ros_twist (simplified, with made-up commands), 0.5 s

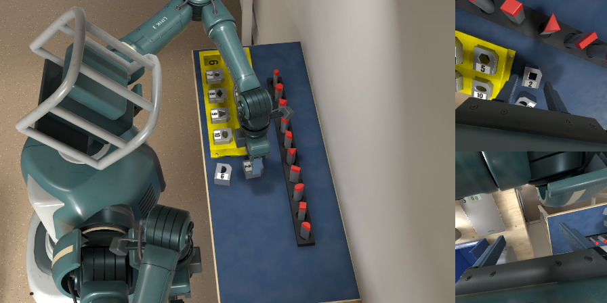R 180 -281 304, 0 0 -100, 0 100 0, 110. L 376 163 33, 0 0 -100, 12 -99 0, 54. Base. Camera 218 -812 1429, 6 58 -81, 99 -11 -1

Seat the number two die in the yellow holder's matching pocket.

right_twist: {linear: {x: 0.000, y: 0.000, z: 0.000}, angular: {x: 0.00, y: 0.00, z: 0.00}}
right_gripper: {position: 0.110}
left_twist: {linear: {x: 0.003, y: -0.002, z: -0.046}, angular: {x: 0.00, y: 0.00, z: 0.00}}
left_gripper: {position: 0.054}
cmd_vel: {linear: {x: 0.000, y: 0.000}, angular: {z: 0.000}}
